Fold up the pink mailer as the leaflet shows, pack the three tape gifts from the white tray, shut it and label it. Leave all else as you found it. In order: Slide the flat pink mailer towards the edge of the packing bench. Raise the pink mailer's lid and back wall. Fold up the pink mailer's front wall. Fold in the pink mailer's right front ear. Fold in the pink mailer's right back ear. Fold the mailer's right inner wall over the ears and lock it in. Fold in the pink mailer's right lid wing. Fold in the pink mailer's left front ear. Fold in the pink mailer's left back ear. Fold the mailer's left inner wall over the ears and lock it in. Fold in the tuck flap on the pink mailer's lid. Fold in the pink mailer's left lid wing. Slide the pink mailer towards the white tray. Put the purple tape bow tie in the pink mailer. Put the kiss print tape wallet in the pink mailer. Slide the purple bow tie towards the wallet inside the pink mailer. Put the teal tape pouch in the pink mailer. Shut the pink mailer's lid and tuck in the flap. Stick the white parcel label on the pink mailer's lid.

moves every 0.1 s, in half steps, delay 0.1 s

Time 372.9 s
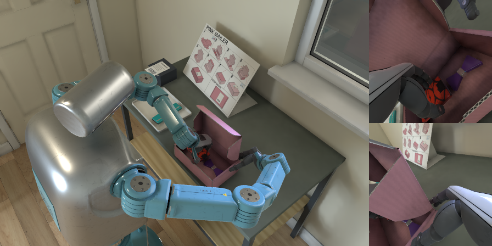C548 R551774442422562509537535586089t515495624i521598626m504599625e542713360 L515781460488598513424500435054t515488624i521419625m504419625e458718495

L502538502
L500522500
Lt502489499
hold
hold
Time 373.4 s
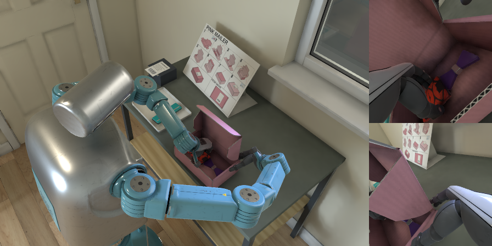C548 R551774442422562509537534586089t515495624i521598626m504599625e542713360 L516789461489598513423500436054t515488624i521420625m504419625e457722494

hold
L500500500t501492500i500505500m500502500
Lt500498500i500501500m500501500
Lt500501500i500499500m500499500
Lt500501500i500498500m500498500
Lt500502500i500498500m500498500
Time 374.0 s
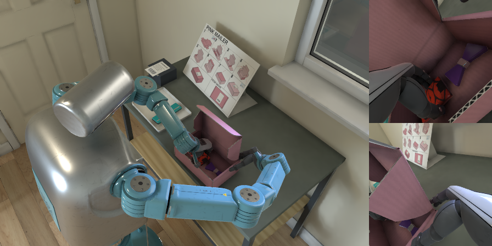C548 R551774442422562509537534586089t515495624i521598626m504599625e542713360 L516789461489598513423500436056t516489624i521418625m504418625e457723493

L500498500t500502500i500497500m500497500
Lt500503500i500496500m500497500
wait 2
Lt499501500m500499500
hold
L500496500
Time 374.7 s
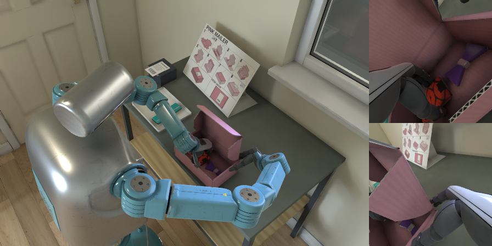C548 R551774442422562509537535586089t515495624i521598626m504599625e542713360 L516789461489598513423500436064t516493625i521414625m504414625e457723494

L500488500
L502474498
L505466493
L513472482495498497500e505504491
L525484468493496495500e506524475
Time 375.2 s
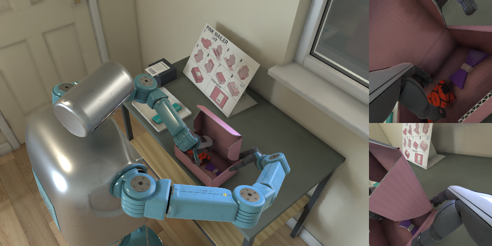C548 R551774442422562509537535586089t515495624i521598626m504599625e542713360 L517784460489599513424500436064t515493625i521414625m504414625e457721494

L537496452491494491500e509538456
L546500442490494489500e514532445
L547502440488494490500
L544504445488494490500
L530514461493496491500
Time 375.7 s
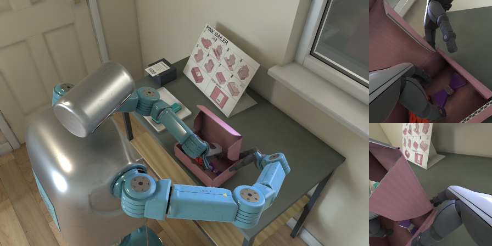C548 R551774442422562509537535586089t515495624i521598626m504599625e543713360 L528783446496600503427499432064t515493625i521414625m504414625e461727482

L519522477495498495500
L509532491
L502532498500500498500e490530487
L500520500
L500508500
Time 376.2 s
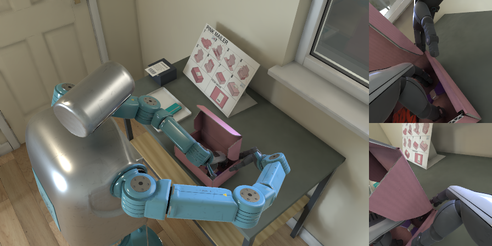C548 R551774442422562509537535586089t515495624i521598626m504599625e543713360 L532789442500600500428500431064t515493625i521414625m504414625e461732475

L500500500
hold
Lt500497500i500504500m500503500
L500498500t500495500i500506500m500505500
hold
L500498500t500496500i500505500m500505500
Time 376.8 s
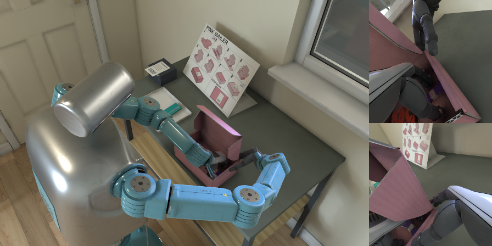C548 R551774442422562509537535586089t515495624i521598626m504599625e543713360 L532789442500600500428500431059t515491625i521417625m504416625e461733475

Lt500496500i500505500m500505500
Lt500496500i500505500m500505500
Lt500496500i500505500m500505500
Lt500496500i500505500m500504500
Lt500496500i500505500m500504500
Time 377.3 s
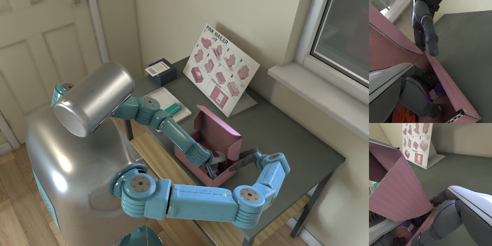C548 R551774442422562509537535586089t515495624i521598626m504599625e543713360 L532789442500600500428500431046t515485625i521424625m504424625e461733475

Lt500496500i500505500m500504500
Lt500495500i500505500m500504500
Lt500495500i500504500m500504500
Lt500495500i500504500m500504500
Lt500495500i500505500m500504500
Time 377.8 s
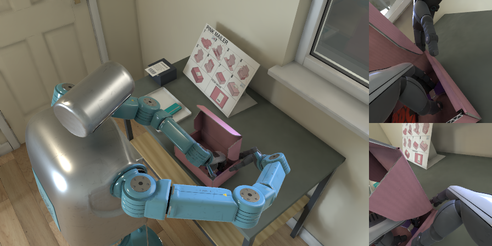C548 R551774442422562509537535586089t515495624i521598626m504599625e543713360 L532789442500600500428500431034t515480625i521431625m504429625e461733475

Lt500495500m500504500
Lt500495500i500505500m500504500
Lt500495500i500505500m500504500
Lt499495500i500505500m500504500
Lt499495500i500503500m500504500
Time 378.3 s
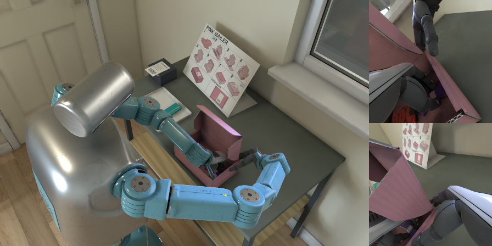C548 R551774442422562509537535586089t515495624i521598626m504599625e543713360 L532789442500600500428500431020t516472625i521438625m504436625e461733475

L497500505t500500499i500500499m500504501
L493500509t500497499i500502499m499500500
L492500513t501492498i499505499m500501499
L492500511t501488497i499507498
L492500511t501487497i499508498m500503499
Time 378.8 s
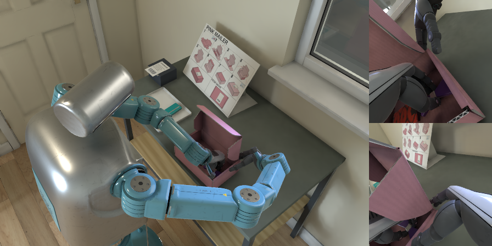C548 R551774442422562509537535586089t515495624i521598626m504599625e543713360 L531789443500600500428500431018t515472625i521439625m504438626e460733477

L493500509
Lm500503498
Li500509497
L500500500
hold
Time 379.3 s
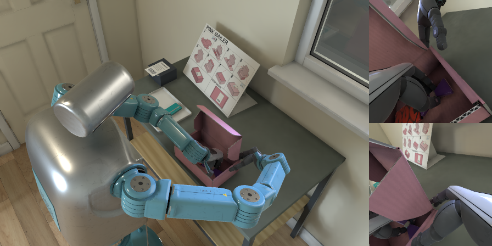C548 R551774442422562509537535586089t515495624i521598626m504599625e543713360 L529789445500600500428500430016t515470624i521440626m504438625e459733479

Lt500492498i500506498m500502499
Lt500498500i500502500m500501500
Lt500501500i500499500m500499500
Lt500501500i499498500m500498500
Lt500501500i499498500m500498500
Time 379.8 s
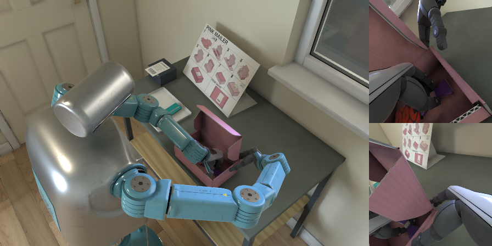C548 R551774442422562509537535586089t515495624i521598626m504599625e543713360 L529789445500600500428500430018t515471625i522439626m504438625e459733479

L500498500t500502500i500497500m500497500
Lt500506500i500492500m500494500
Lt500510499i500487499m500488500
Lt500514499i500484499m500485500
Lt500515500i500484500m500483501
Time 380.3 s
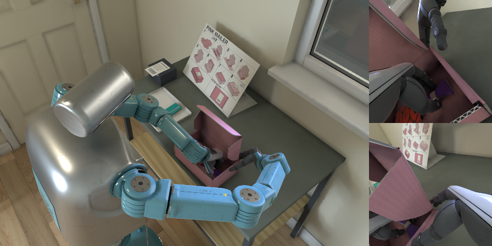C548 R551774442422562509537535586089t515495624i521598626m504599625e543713360 L529789445500600500428500431035t515479624i521428625m504428625e459733479

Li500489500m500490500
hold
hold
hold
hold
L498498498
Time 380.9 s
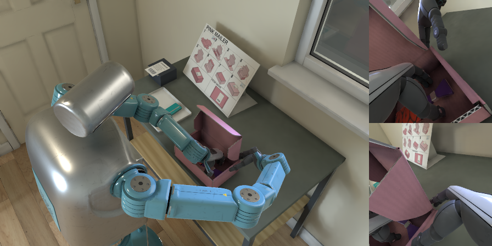C548 R551774442422562509537535586089t515495624i521598626m504599625e543713360 L529789445500600500428500430062t515492625i521415625m504415625e459733479

L495490497
L495468497
L495446497
L487434496
L475432496e505470521
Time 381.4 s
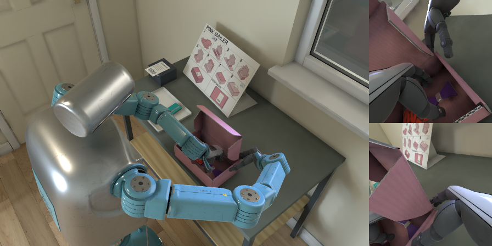C548 R551774442422562509537534586089t515495624i521598626m504599625e543713360 L528781444500600500428500431062t515492625i521415625m504415625e460731480

L457438497e503460532
L441450501e496462541
L432466517500506502500e486464557
L428482533500510502500e474474569
L423492550500512502500e456486580
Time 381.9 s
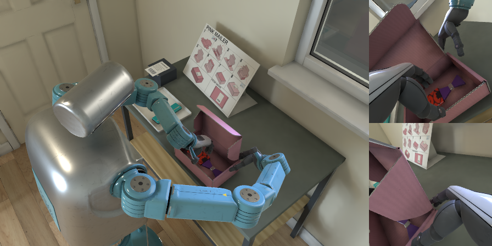C548 R551774442422562509537534586089t515495624i521598626m504599625e542713360 L514767446501600500426501433062t515492625i521415625m504415625e459722490

L418498561500516502500e438494586
L419498565498520502500e425494590
L424500568498526502500e413490590
L434502569500534502500e402484586
L446502567500542502500e387488578
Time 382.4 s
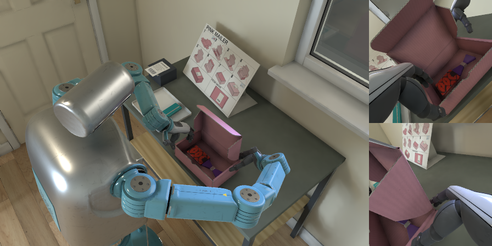C548 R551774442422562509537535586089t515495624i521598626m504599625e543713360 L494766463500600500415500448062t515492625i521415625m504415625e442719513

L452502566500548502500
L456502569500550500500
L467504576500550500500
L476504583500550500500
L483504586500550502500
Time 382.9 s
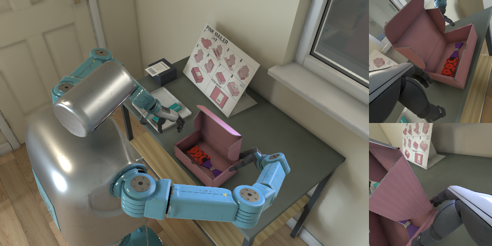C548 R551774442422562509537534586089t515495624i521598626m504599625e543713360 L483767479500600500401500485062t515492625i521415625m504415625e409714530

L487504587500550500500
L491504586498552500500
L491504588500552500500
L491504588500552500500
L489504587500550500500
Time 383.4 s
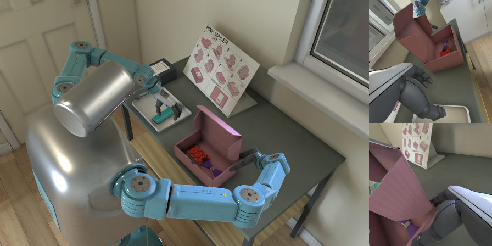C548 R551774442422562509537534586089t515495624i521598626m504599625e542713360 L479768505499600500407499536062t515492625i521415625m504415625e390706532

L491502584500550500500
L492504578500550500500
L493504562500542498500
L493508546500530498500
L496518527502518500500e516502500
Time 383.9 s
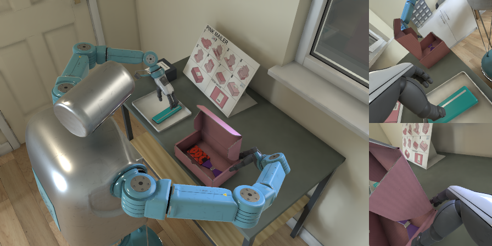C548 R551774442422562509537535586089t515495624i521598626m504599625e543713360 L477769525500600499428501570062t515492625i521415625m504415625e392708532

L498524512
L501516504
hold
L500502500
hold
L500506498
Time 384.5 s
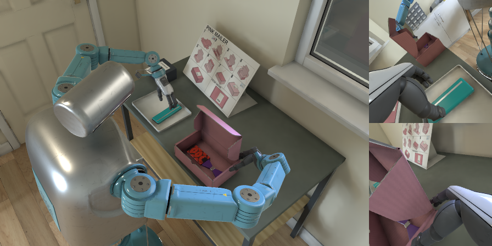C548 R551774442422562509537534586089t515495624i521598626m504599625e543713360 L476773528500600500432500574062t515492625i521415625m504415625e395709532

L500522498
L500538500
L500544500
L500544500
L500538498
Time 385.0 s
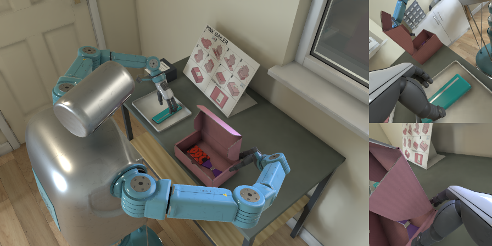C548 R551774442422562509537535586089t515495624i521598626m504599625e543713360 L476781527500600500432500574062t515492625i521415625m504415625e396713532

L500532500
L500530500
L500526500
L500514500
L500504500
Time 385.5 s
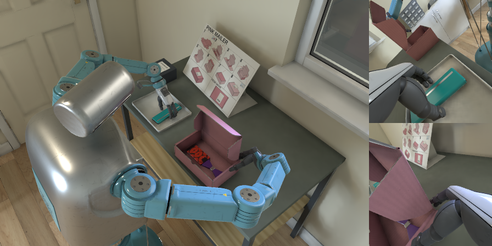C548 R551774442422562509537535586089t515495624i521598626m504599625e543713360 L476789527500600500432500574062t515492625i521415625m504415625e398717531

hold
L500500500
Lt501498499i500504500m500503500
Lt501496499i500506500m500505500
Lt500496500
Lt500495500i500505500m500505500
Lt500495500i500505500m500505500
Li500505500m500505500
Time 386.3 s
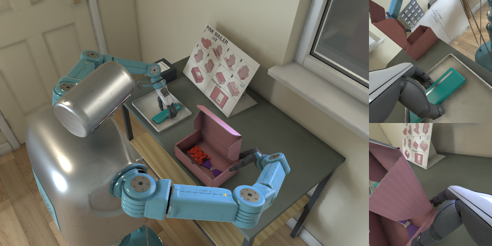C548 R551774442422562509537535586089t515495624i521598626m504599625e543713360 L476789527500600500432500574052t515487624i521421625m504420625e398717531

Lt500501500i500501500m500505500
Lt500499500m501500500
Lt500494500i500503500
Lt500488499i500506499m500500499
Lm500502499
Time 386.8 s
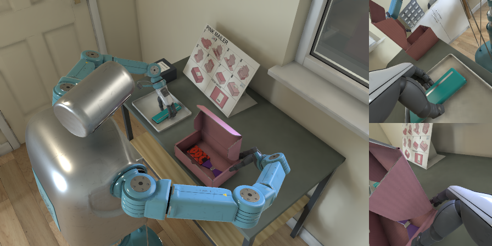C548 R551774442422562509537535586089t515495624i521598626m504599625e543713360 L476789527500600500432500574047t515486624i521424625m504423625e398717531

Lt501489499i500508499m500505499
L500496500
L500476498m500505500
L497452494e489472506
L492434485e479464507
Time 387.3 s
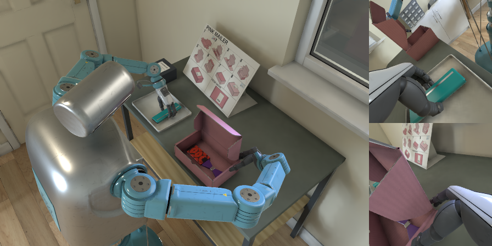C548 R551774442422562509537535586089t515495624i521598626m504599625e543713360 L476787527500600500432500574042t515482624i521426625m504425625e397716531

L489426479t501489498i500508499m500504499e475464506
L489434479
L492448485
L495472493
L500490498498502500500
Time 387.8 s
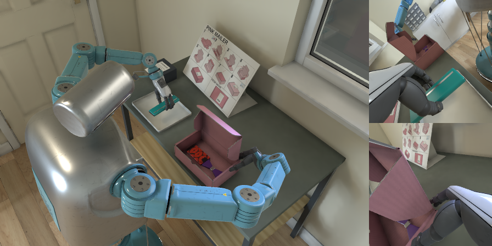C548 R551774442422562509537534586089t515495624i521598626m504599625e542713360 L474770523500600501432500573039t515481624i522427625m504426625e391708532

hold
hold
L499498482500486500500
L500498464500472500500
L500496449500460500500
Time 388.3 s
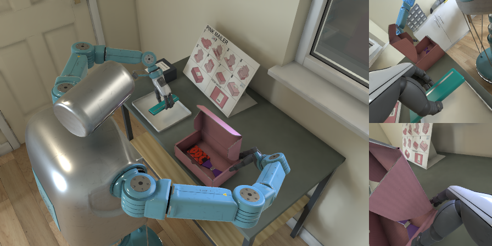C548 R551774442422562509537535586089t515495624i521598626m504599625e542713360 L474769521500600500430500571038t516480624i522428625m504427625e390708532

L503496439500454500500
L502494433500450500500
L502492433500448500500
L502492431498448500500
L504494433498448500500e519500503
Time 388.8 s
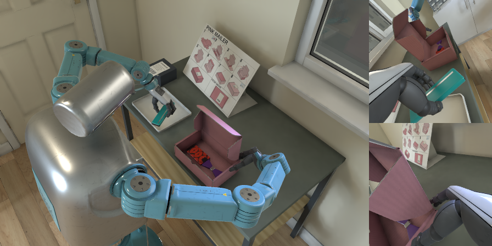C548 R551774442422562509537535586089t515495624i521598626m504599625e542713360 L474768507499600501409499541038t516480624i522428625m504427625e384705532

L504496433500448500500
L508494434500448500500
L518494432500448498500
L530496433500446498500
L542498431500446498500
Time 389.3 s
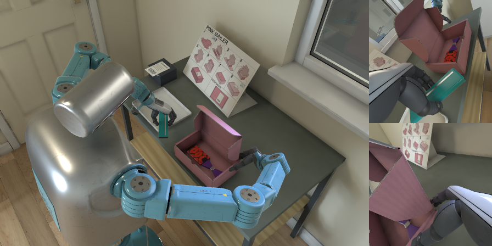C548 R551774442422562509537535586089t515495624i521598626m504599625e543713360 L476766487499600500400499491038t516480624i522428625m504427625e396709532

L550498430500448498500e647530459
L552500431500450500500e643526444
L553500435500454500500e631526429
L556500433500464500500e614524426
L562502430500476500500e599518422
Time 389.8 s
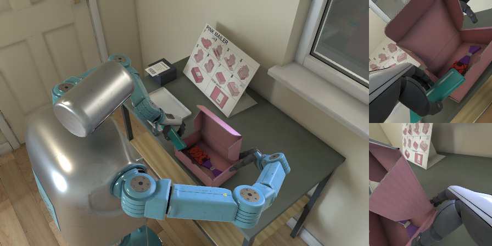C548 R551774442422562509537534586089t515495624i521598626m504599625e543713360 L489766469500600500415500447038t516480624i522428625m504427625e432717521

L568500431500486500500e583508422
L571498434500494500500e570502427
L564500442500498500500e554500433
L557504453500498498500e542502443
L551514476e524504462
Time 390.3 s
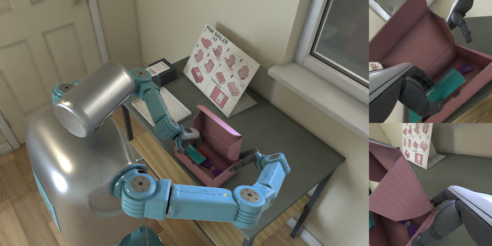C548 R551774442422562509537535586089t515495624i521598626m504599625e543713360 L506766452499600500423499436038t516480624i522428625m504427625e453719501

L545526501e511506480
L542536520
L539544528
L530550526
L519550519
